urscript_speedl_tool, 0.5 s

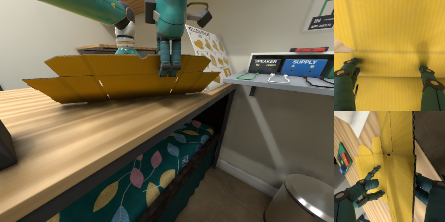R -11 25 335, -14 84 52, 21 54 -81, 38, tips 0 -29 130, 12 26 130, -12 26 131. L -134 121 436, 1 100 -4, 97 1 25, 126, tips 0 76 145, 12 -74 147, -12 -74 147. Base. Head -7 25. Camera 978, 0 42 91, 100 0 0

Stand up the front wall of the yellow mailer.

speedl(in_tool([0.000, 0.139, 0.012, -0.28, 0.00, 0.00]), a=5) # right
rq_move(174) # right
set_thumb([0.000, 0.000, 0.000]) # right
set_index([0.000, 0.002, 0.000]) # right
set_middle([0.000, 0.004, 0.001]) # right
speedl(in_tool([0.000, 0.000, 0.000, 0.00, 0.00, 0.00]), a=5) # left
rq_move(17) # left
set_thumb([0.000, -0.004, 0.002]) # left
set_index([0.000, 0.000, 0.000]) # left
set_middle([0.000, 0.000, 0.000]) # left
set_base([0.000, 0.000, 0.000])
set_head([0.00, 0.00])
